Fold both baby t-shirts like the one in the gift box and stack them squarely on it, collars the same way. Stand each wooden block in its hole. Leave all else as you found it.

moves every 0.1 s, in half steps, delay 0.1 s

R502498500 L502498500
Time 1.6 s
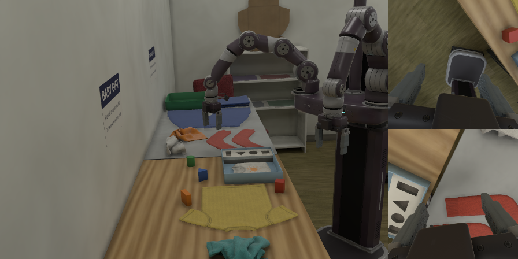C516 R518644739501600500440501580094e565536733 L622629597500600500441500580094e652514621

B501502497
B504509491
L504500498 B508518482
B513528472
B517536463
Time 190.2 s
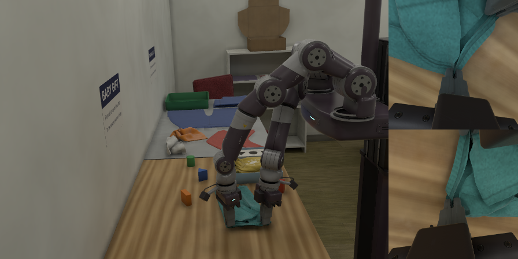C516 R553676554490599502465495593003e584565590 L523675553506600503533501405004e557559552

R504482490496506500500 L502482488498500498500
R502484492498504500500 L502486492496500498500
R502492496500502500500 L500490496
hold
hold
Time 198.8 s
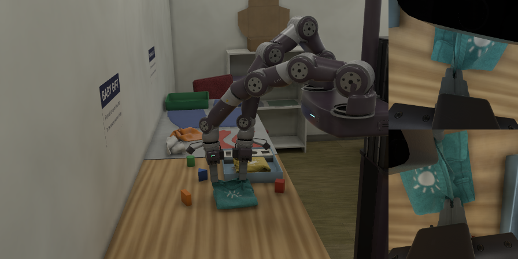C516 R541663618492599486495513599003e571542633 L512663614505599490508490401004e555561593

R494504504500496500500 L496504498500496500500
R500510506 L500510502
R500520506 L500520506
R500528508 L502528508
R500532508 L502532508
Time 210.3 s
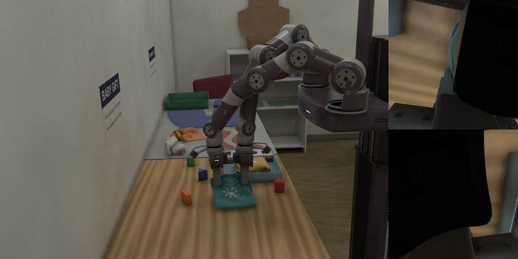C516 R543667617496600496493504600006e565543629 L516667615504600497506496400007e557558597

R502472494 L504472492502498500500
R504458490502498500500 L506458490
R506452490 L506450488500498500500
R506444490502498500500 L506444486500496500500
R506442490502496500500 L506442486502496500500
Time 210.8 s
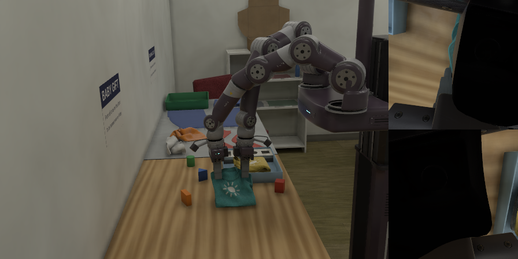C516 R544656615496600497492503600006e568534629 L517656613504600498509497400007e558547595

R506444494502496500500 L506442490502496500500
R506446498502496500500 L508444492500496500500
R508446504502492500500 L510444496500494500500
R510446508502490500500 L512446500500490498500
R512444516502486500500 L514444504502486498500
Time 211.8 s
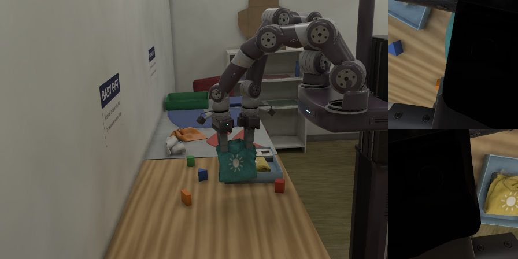C516 R549629622496600498468501595006e579509637 L524629614503600501533500405007e567522592

R519482538502476500500 L526482516500476500500
R519490540502474500500 L530488520500476498500
R521494546502474500500 L534492523500474498500
R521494552502472500500 L536492527500472500500
R523494556500472500500 L539494531500472500500
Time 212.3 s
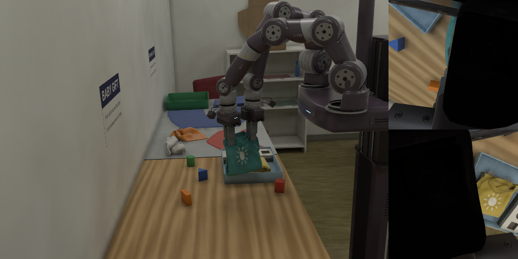C516 R554626634497600498446500584006e582504645 L532626619503600502554500416007e572518595

R523494558500470500500 L541494535502470500500
R523494560502470500500 L541494537502470500500
R523496560502470500500 L543494537500470498500
R523496558502470500500 L543496537500470498500
R521498558502470500500 L543496535500470500500
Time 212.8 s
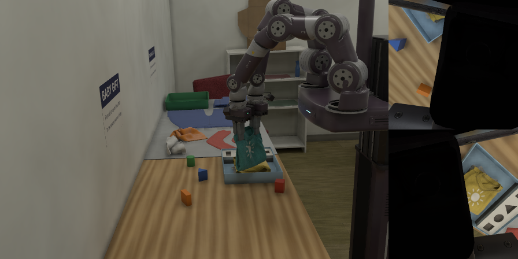C516 R560625649498600496425501566006e585502655 L542625629502600502575500434007e578515600

R521498554502472500500 L543498533502472500500
R521498548502474500500 L541498533502474500500
R521500544504476500500 L541498531500476498500
R521502544504476500500e504500524 L540500529500476498500
R521502544502476500500e502498526 L540502529502476500500
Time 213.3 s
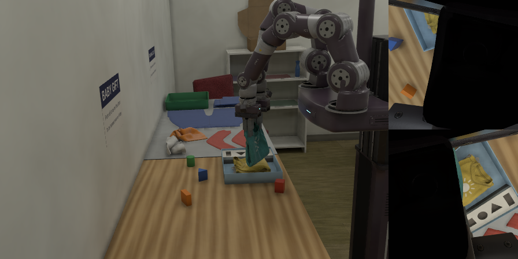C516 R565625662499600496411501546006e589502663 L553625638502600503589500454007e584514605

R521504542502476500500e500500526 L541502531502476500500
R521506542502476500500e498502526 L543504531500476498500
R521506542502474500500e502504526 L543506531500476498500
R521506538502476500500e500504526 L541506531502476500500
R519506536502478500500e498504526 L540506529502478500500
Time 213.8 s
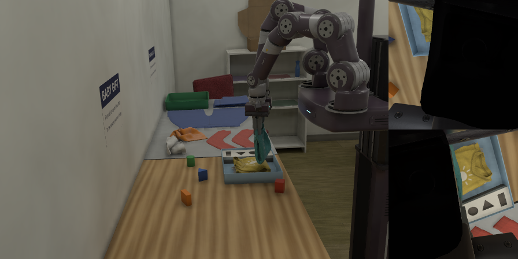C516 R570626673499600495403501525006e590502670 L563626647501600503597500475007e589515610

R519508534502478500500e496504524 L538506527502478500500
R519508532502480500500e502506522 L536506525500480500500
R516506528502482500500e506506518 L532504523500482498500e510504510
R514504524502484500500 L528504522502484498500
R510504520502488500500 L524504518502486500500
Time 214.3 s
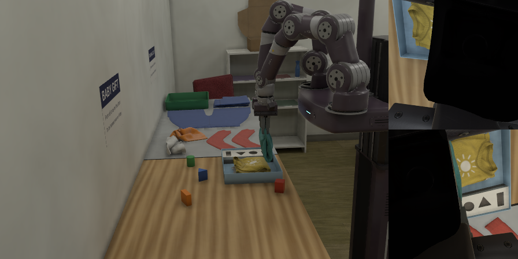C516 R574628681500600495400500507006e592504675 L572628654500600503600500492007e594517614

R508504514502490500500 L520502514500490500500
R506502508 L512500508
hold
R502498498
hold
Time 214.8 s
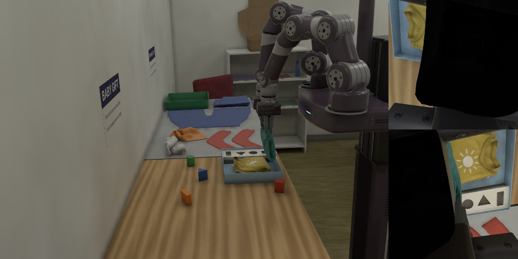C516 R575629683500600496400500503006e592505677 L574629657500600503600500497007e595517616

hold
hold
hold
L500498496
hold
hold
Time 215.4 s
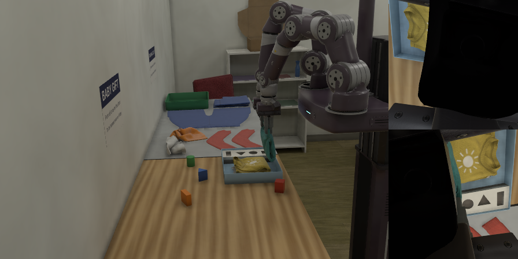C516 R575629683500600496400500503006e592505677 L574629656500600503600500497007e595517615

R502498498500498500500
hold
hold
hold
R500498498
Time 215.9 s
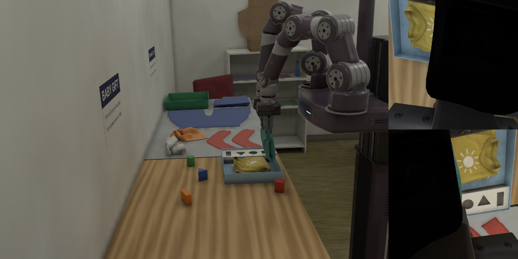C516 R575629683500600496400500502006e592505677 L574629656500600503600500497007e595517615

hold
hold
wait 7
R498504498 L500506498500498500500
R496512498500498500500 L498512498500496500500
R494518498500496500500 L496518498500496500500
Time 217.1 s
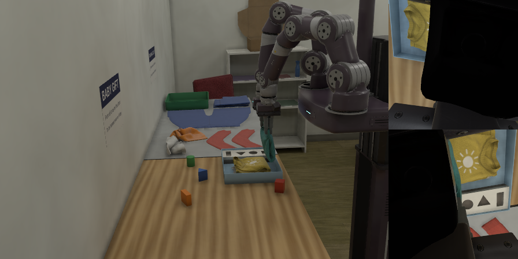C516 R574630683500600496400500502006e591506677 L574630656500600503600500498007e595518616

R492520500500496500500 L496520500502494500500
R490522500500496500500 L494524500
R488524498502494502500 L492522498500496500500
R488522498 L492522498500496500500
R488520498500498500500 L490520500
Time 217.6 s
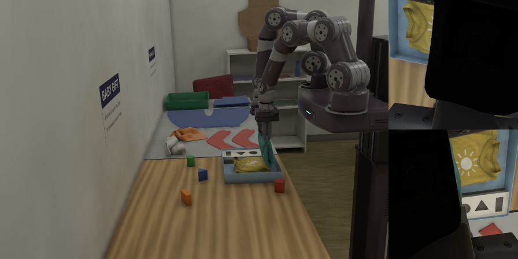C516 R571637683500600496400500498006e587512678 L572637657501600503600499502007e592523618

R486516500500500498500 L486518498
R482514500500500496500 L482514498500500496500
R478512500500502494500 L476514500500502494500
R476514498500502492500e456514507 L472514500502502492500
R474514498502502492500 L470512500502504492500
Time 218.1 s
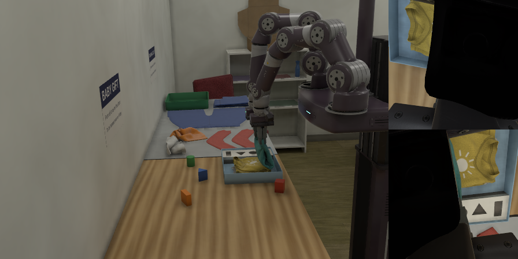C516 R566641684505600496400505499006e578516680 L566641657505600503600495501007e587529619

R472514498502502494500 L470514498500504494500
R472514498500504494500 L470516498500502494500
R472514498500502494500 L470516498502502494500
R472520498500502496500 L470520498502502494500
R468526499500502496500 L470526498500502496500
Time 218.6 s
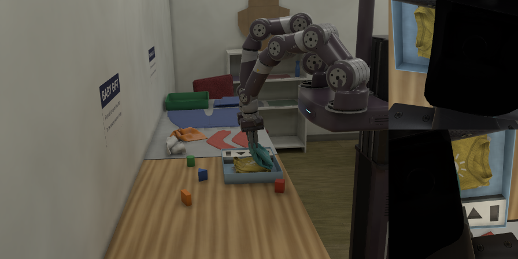C516 R558646684511599496401512501006e570522679 L558646657512599503599488498007e580536619

R472526498500500496500 L470526498500500496500
R478522500500500498500 L476522498
R488512498e490514502 L488512498e492526496
R498502498500500500500e496506500
L502498498
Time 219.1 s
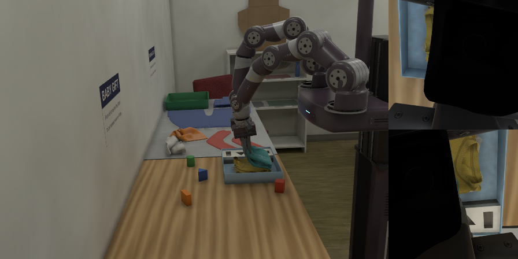C516 R553651684514599496401514501006e566528679 L552651657514599503599486498007e576543619

hold
hold
hold
hold
hold
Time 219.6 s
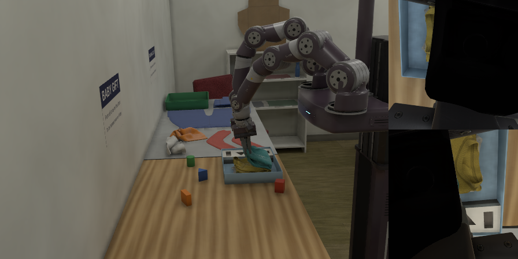C516 R553651684514599495401514501006e566528680 L552651657514599503599487498007e576543619

hold
R494504498 L496506498500500498500
R486512498500500498500 L488514498
R482520498 L482520498500500498500
R482522498500500498500 L480522498500500498500
R486524498500500498500 L486524498500502498500
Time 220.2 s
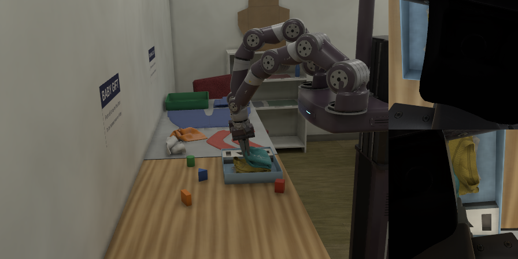C516 R550655684515599495401515501006e563533679 L549655657515599503599485498007e573549619

R490524498502500498500 L490524498502502498500
R492526500502500498500 L494526498502500498500
R494526500500502498500 L494526498500500498500
R496526498 L494526498500500498500
R496524498500500498500 L494524500
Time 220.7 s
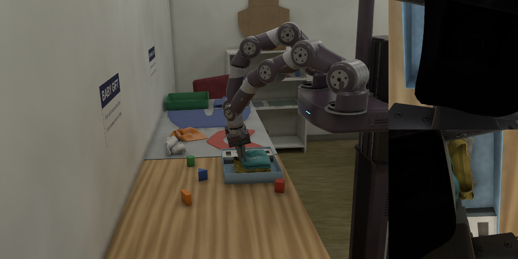C516 R547662684518598495402518502006e560541680 L547662657518598503598482497007e571558619

R496520498 L498520498500500498500
R498514498 L498516498
R502508498
hold
hold
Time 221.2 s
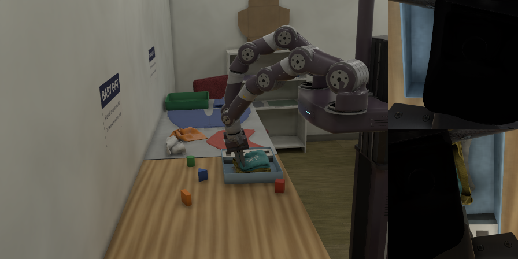C516 R546667684519598495402519502006e559545680 L545666657519598503598481497007e570563619

hold
hold
hold
R498498498500500500505 L500498498
R496496498500500502512 L496498498500500502511
R494496500 L494498498
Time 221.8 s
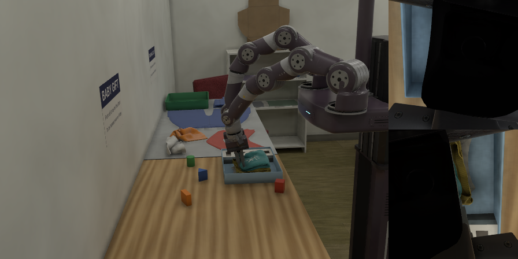C516 R546667684519598495402519502018e559545680 L545666657519598503598481497019e570563619

R492498500500500504512 L492498498500500504511
R490498498500500504500 L492498498502500504500
R492496498500500504505 L492496500502500504506
R494496498502500504500 L494496498500500504500
R496494498502500506500 L496494498500500506500
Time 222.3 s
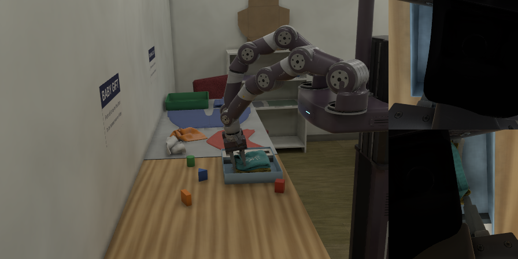C516 R543666684516599496401516502035e559544680 L543666657516599503599485497036e570562619

R498488498500500506500 L498488498500500506500
R498480498 L500480498
R500470498500500504500 L500470498500500504500
R500462498500500506504 L502462498500500506504
R506456498500500506500 L504454498500500506500
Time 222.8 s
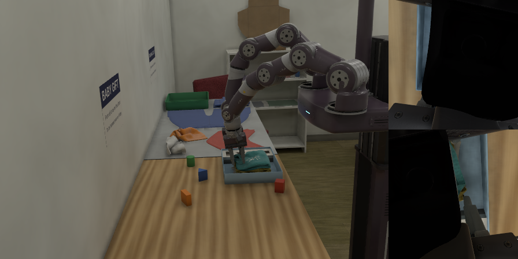C516 R542661684511599496401511502035e561538679 L542660657511599503599489497040e571555619

R508450498500500506507 L508450498500500506503
R510444500500500506500 L510444498500500506500
R512442500500500506508 L512442498500500506500
R512448498500502506500 L512448498498500506500
R510458496500500504500 L510458498498500506500
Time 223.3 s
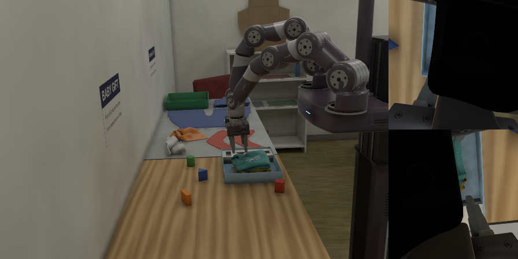C516 R545647684504600496400504503043e567525679 L544647657505600504600495497043e575541618

R506476498 L506476498
R502492498500500500500 L504492498500500500500
hold
hold
R494498498502500502503 L502496484
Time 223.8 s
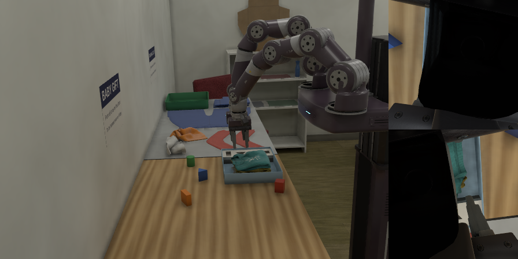C516 R545644684504600496400504502043e568522678 L545644657504600503600497497043e576538618

R484498498504500504504 L503492468498500502500
R476498496506500504500 L503490456
R472500494506500504500 L503490450498500502500
R468500493 L501488446496500502500
R466502489502500502504 L503488440496500502500
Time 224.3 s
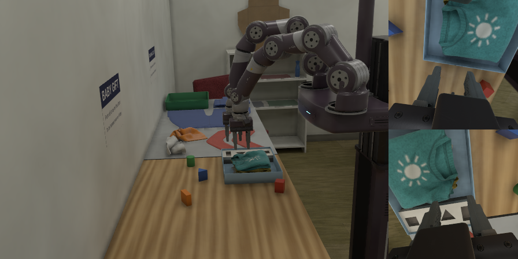C516 R539645683501600500400501502047e566524676 L545642647502600502600498497043e576532613

R462504485 L505490438496500502500
R460504479500502502500 L505490434
R456504473 L505490432498500502500
R451508467500502502503 L505492430498500502500
R449510463 L509494426
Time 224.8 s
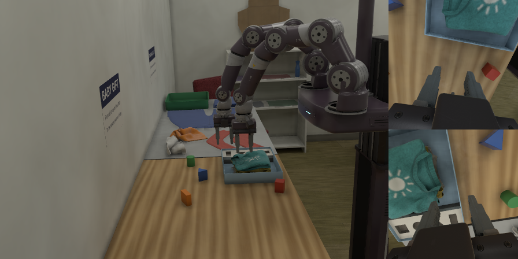C516 R527647678500600500400500504054e561529671 L546640629500600500600500497043e577525604

R447512461 L511496422
R447512459 L515496412498500500500
R449512459500502500504 L518496404
R453514461 L524496398
R457516463 L526496394
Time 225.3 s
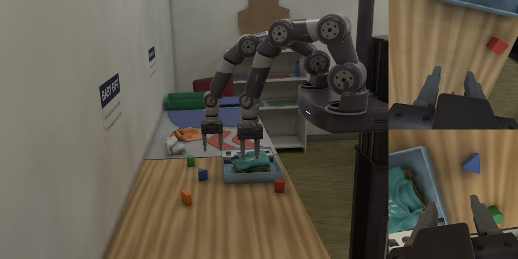C516 R513651668501600501400501505058e554538665 L550639606500600500600500497043e577518591

R463516467 L526496392
R470516472498502502504 L526496392
R478516478 L526496394
R484516484500502502500 L528498398
R488518488 L526498404
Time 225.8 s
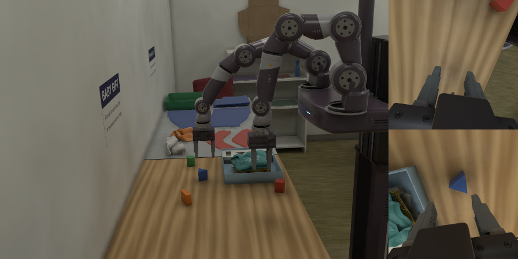C516 R505656661501600500400501506062e551546661 L557638578500600501600500497043e578514574

R492520490 L527498410496500500500
R496522494 L523496420
R496524496 L519496432
R496524496 L513496450
R500524496 L509498464
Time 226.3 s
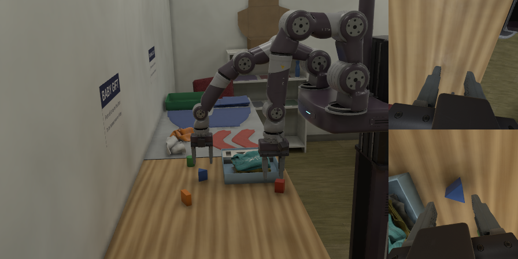C516 R503662659501600500400501506062e549553660 L562638559500600500600500497043e579512561

R500522498 L506498476
R500520500 L504498486
R500520500
R502520500
R502518502
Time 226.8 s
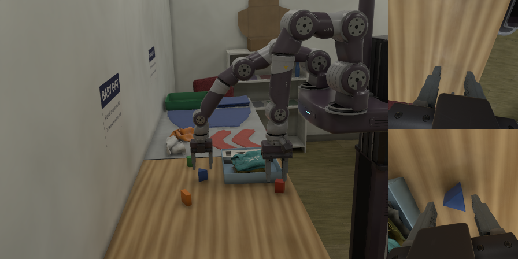C516 R503668659501600500400501506062e549559659 L563638556500600499600500497043e580512559

R502516502
R502514500
R502512500
hold
R502500500
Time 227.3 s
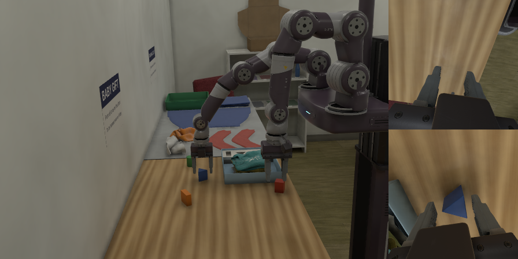C516 R502672659501600500400500506062e549563659 L563638556500600499600500497043e580512559

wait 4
R502498502
L502498502
hold
hold
hold
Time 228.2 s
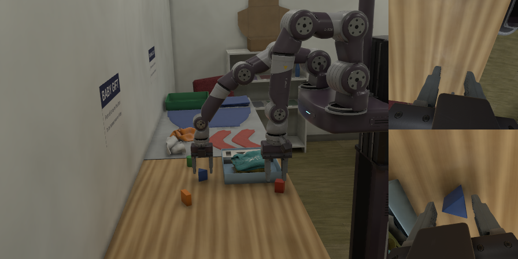C516 R503672659500600500400500506062e549563659 L563638556500600499600500497043e580512559

R502498500500500500493
hold
hold
hold
R502498500500500500493
